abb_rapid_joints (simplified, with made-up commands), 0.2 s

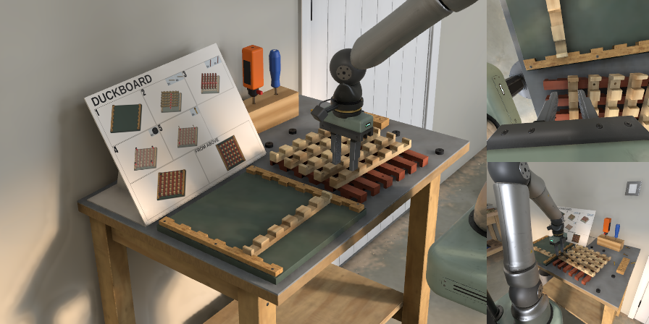R joints -28 4 -8 128 1 48 -67, 375 127 82, 0 1 -100, 100 -7 0, 36. Torso joints 412. Base. Camera -463 1446 897, 58 -67 -46, -77 -64 -4
MoveAbsJ [-28.1,4.1,-7.9,128.0,1.2,47.8,-66.7], v10, fine, tool0;
g_MoveTo 36.4;
Set_torso [411.9];
Set_base [0.0,0.0,0.0];

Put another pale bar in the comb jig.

MoveAbsJ [-23.3,2.4,-11.2,130.0,1.0,48.0,-73.7], v300, fine, tool0;
